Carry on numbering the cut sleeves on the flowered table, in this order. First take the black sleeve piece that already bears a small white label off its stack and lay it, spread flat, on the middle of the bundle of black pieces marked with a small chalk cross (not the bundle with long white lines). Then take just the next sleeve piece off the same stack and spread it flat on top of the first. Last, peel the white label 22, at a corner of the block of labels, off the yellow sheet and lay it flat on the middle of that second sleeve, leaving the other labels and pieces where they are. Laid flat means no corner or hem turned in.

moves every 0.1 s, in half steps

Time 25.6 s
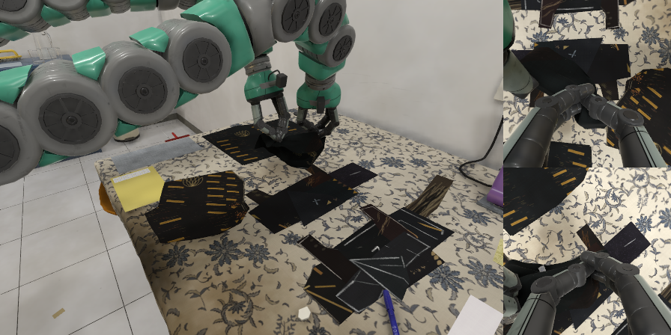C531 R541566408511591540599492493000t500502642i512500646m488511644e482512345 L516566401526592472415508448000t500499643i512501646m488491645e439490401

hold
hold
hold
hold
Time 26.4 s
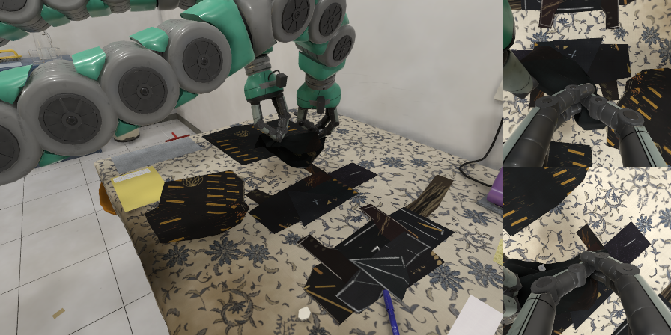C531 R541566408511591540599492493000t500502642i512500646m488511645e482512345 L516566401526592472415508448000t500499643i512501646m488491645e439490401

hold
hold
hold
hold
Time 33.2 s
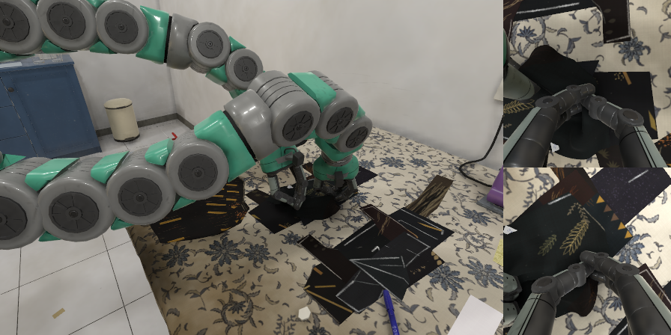C531 R550598385516592536599486493000t500501643i512499646m488510644e482546335 L525598378530592476414516451000t500499643i512502645m488491645e447507385

hold
hold
hold
hold
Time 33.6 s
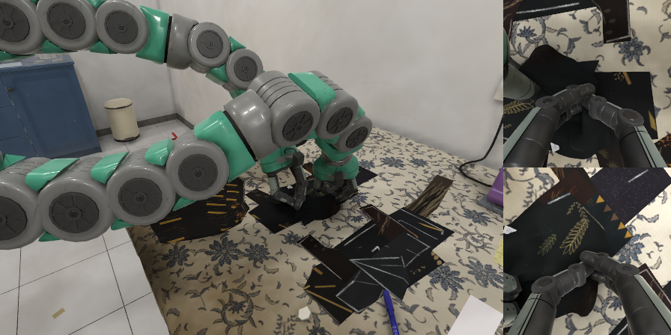C531 R550598385516592536599486493000t500501643i512499646m488510644e482546335 L525598377530592476414516451000t500499643i512502645m488491645e447507385

hold
hold
hold
hold
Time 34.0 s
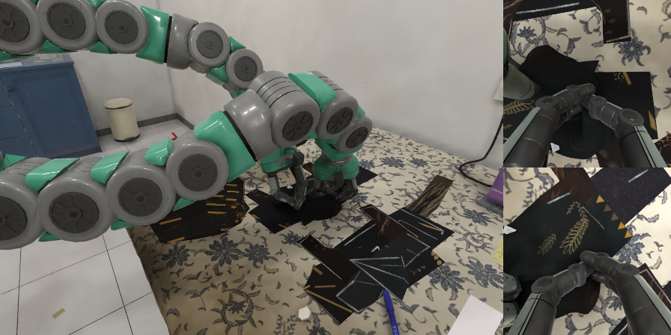C531 R550598385516592536599486492000t500501643i512499646m488510643e482546335 L525598377530592476414516451000t500499643i512502645m488491645e447507385

hold
hold
hold
R500502500
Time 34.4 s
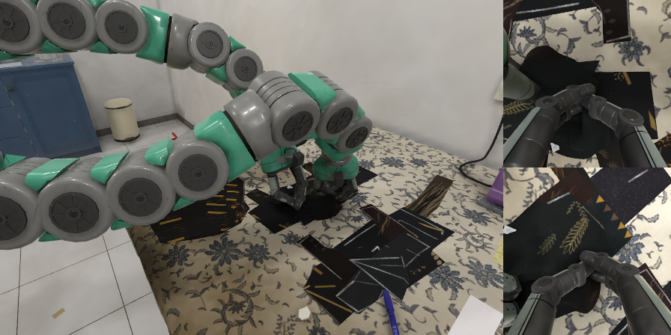C531 R550598385516592536599486492000t500501643i512499646m488510643e482546335 L525598377530592476414516451000t500499643i512502645m488491645e447507385

R501506503 L500502500
R501506503
R502504501
hold
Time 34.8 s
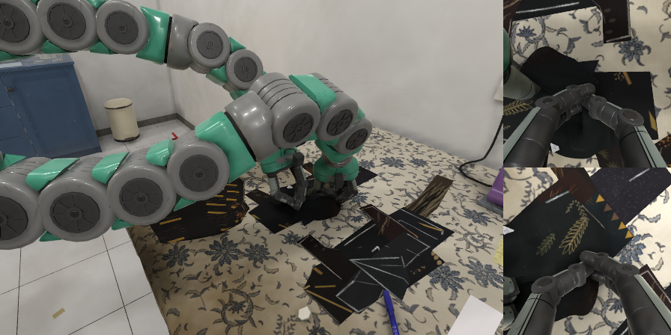C531 R550599386516592536599486492000t500501643i512499646m488510643e482546335 L525598377530592476414516451000t500499643i512502645m488491645e447507385

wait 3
Rt500510493i500490494m500494498 Lt500490493i500509494m500508496
Rt500490500i500510499m500506501 Lt500509500i500490500m500495500
Rt500476502i500525501m500516503 Lt500521502i500474502m500484502
Rt500471503i500523501m500519503 Lt500527503i500477501m500481502
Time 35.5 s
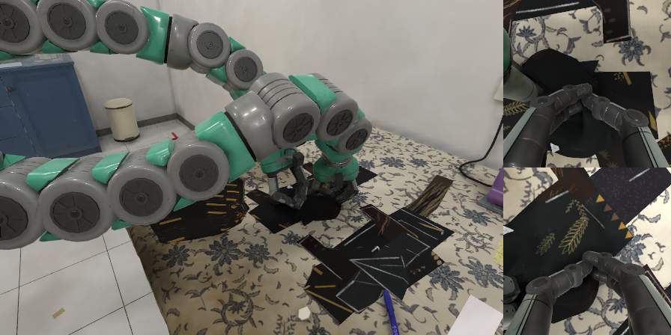C531 R550599386516592536599486493000t500498642i512503645m488512644e482546335 L525598378530592476414516451000t500502642i512498645m488489645e447507385

Rt500476502i500521501m500514502 Lt500523503i500479502m500484502
Rt500486501i500511500m500506501 L502500501t500513501i500485500m500493500
Rt500488501 Li500483501
Rt500487501 Lt500502500i500481501
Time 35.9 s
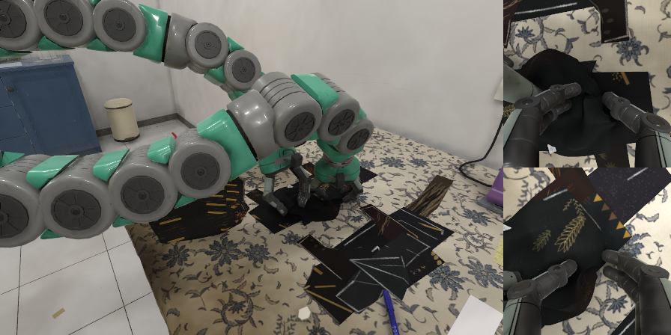C531 R551599385516592536599486492033t500478644i512527647m488528647e483545336 L525598377531592476414517451034t500529646i512484645m488472646e447506384

R493500501t500486501 Li500479502
Rt500485501 Li500478502
Rt500485501 Li500476502
Rt500484501 Li500474502
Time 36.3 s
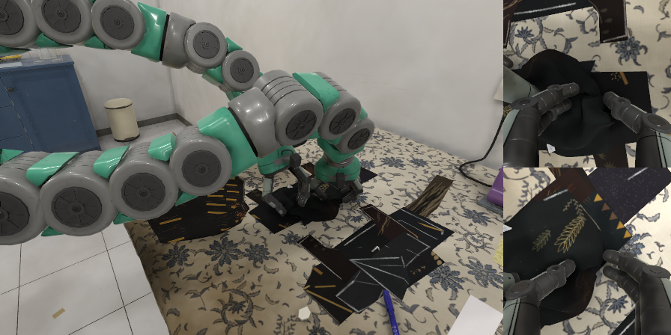C531 R551599386515592536599487492035t500476644i512528647m488528647e483545336 L524598377532592477414517451035t500529646i512482645m488472646e446505384

R497504503t500483501 L508498506i500473502
R500508504503498499500t500483501 L506498505498500505500i500471501
R499510506t500483501 L505498504i500472501
R499514506503500499500t500484501 L502498505498500505500i500473500
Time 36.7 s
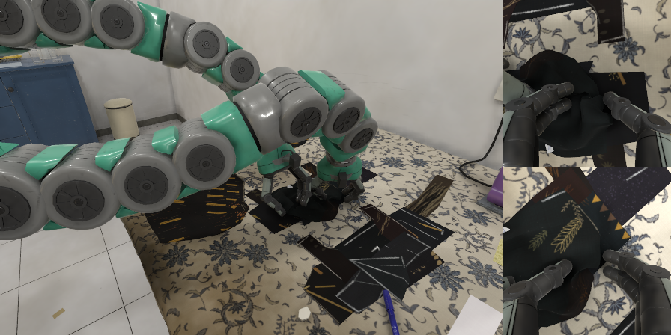C531 R552599386514592536599488492039t500472645i512528647m488528647e484542337 L524598376531592476414516451039t500529646i512474646m488472646e446505384

R500512504502500501500 L503498503498500505500i500475500
R501512503t500486502 L503500503498500505500i500478500
R501512503503498499500t500487502 L500500504496498505500i500481500
R503510503 L500500504496498505500i500484500
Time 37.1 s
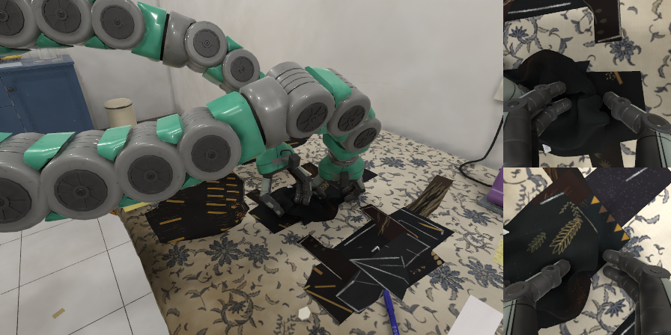C531 R552599386512593536599490492042t500469645i512528647m488528647e486539337 L523598376529592475414514451044t500529646i512464647m488472646e446505385

R505510504503498499500t500488502 L498502504498498505500i500488499
R505510504t500490502 L498502504498500505500i500492499
R505510504502500501500 L497502501498500505500i500497500
R504510506t500494501 L497500501i500502500
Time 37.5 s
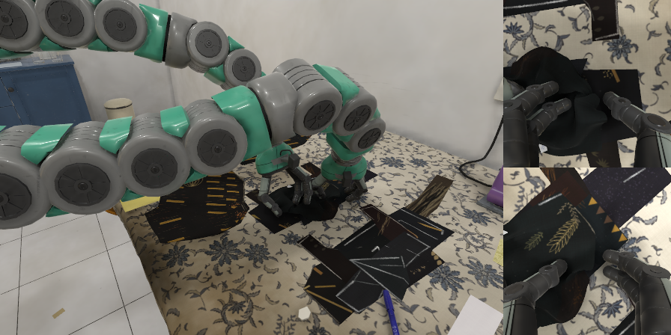C531 R553599387510593536599492492046t500465646i512528647m488528647e488535336 L522599376526593474414511451048t500529646i512456647m488472646e447506385

R505508504t500495501 L496500498497500503500i500508500
R504506506500500500500t500498501 L496502498497500503500i500514500
Rt500500501 L496502498i500513499
Rt500502500
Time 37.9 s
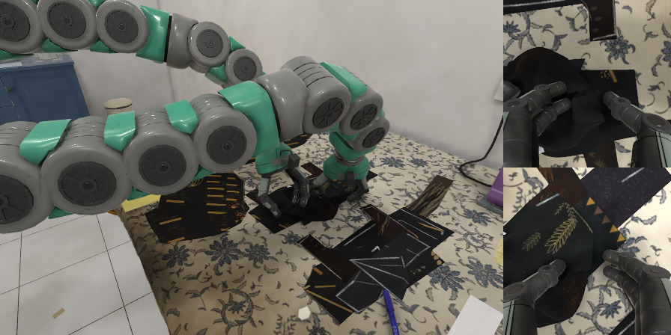C531 R554599387509593536599493492048t500463647i512528647m488528647e490534334 L521599376525593473413509451042t500529646i512467647m488472646e447507385

R502506505t500503500
Rt500504500 Li500502500
R503506503501500498500t500505500
Rt500507500
